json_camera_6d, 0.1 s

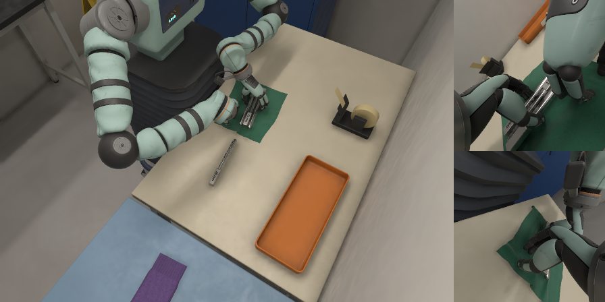R 9 -107 1084, 1 52 85, 43 -77 47, 21, tips 12 23 105, 18 56 105, 3 56 105. L 90 -158 1115, 1 52 85, -86 -43 27, 43, tips 13 -11 105, 17 -68 105, 3 -65 106. Base. Camera 883, -1 -52 -85
{"right": {"position": [0.009, -0.107, 1.084], "rotation": [-0.904, -0.360, 0.229, 0.427, -0.772, 0.471], "gripper": 0.021, "thumb": [0.012, 0.023, 0.105], "index": [0.018, 0.056, 0.105], "middle": [0.003, 0.056, 0.105]}, "left": {"position": [0.090, -0.158, 1.115], "rotation": [-0.505, 0.737, -0.450, -0.863, -0.427, 0.268], "gripper": 0.043, "thumb": [0.013, -0.011, 0.105], "index": [0.017, -0.068, 0.105], "middle": [0.003, -0.065, 0.106]}, "base": [0.000, 0.000, 0.000]}

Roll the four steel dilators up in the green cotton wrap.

{"right": {"position": [0.006, -0.104, 1.089], "rotation": [-0.904, -0.360, 0.232, 0.428, -0.772, 0.470], "gripper": 0.021, "thumb": [0.012, 0.023, 0.105], "index": [0.018, 0.057, 0.106], "middle": [0.003, 0.056, 0.105]}, "left": {"position": [0.090, -0.158, 1.116], "rotation": [-0.505, 0.737, -0.450, -0.863, -0.428, 0.268], "gripper": 0.047, "thumb": [0.013, -0.009, 0.105], "index": [0.017, -0.071, 0.105], "middle": [0.003, -0.067, 0.106]}, "base": [0.000, 0.000, 0.000]}
